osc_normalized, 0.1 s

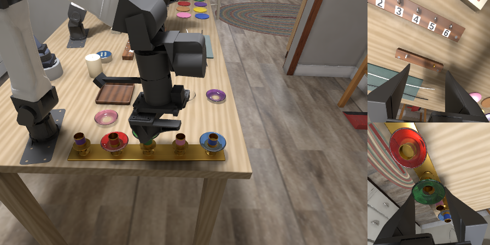R 325 -401 83, 12 -5 -99, 36 93 -1, 64. L 397 296 113, -2 1 -100, -1 100 1, 75. Camera 325 -802 471, 15 72 -68, 99 -17 4

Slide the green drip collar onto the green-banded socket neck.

[0.000, -0.002, -0.006, 0.000, 0.000, 0.000, -0.60, 0.000, 0.000, 0.000, 0.000, 0.000, 0.000, -1.00]
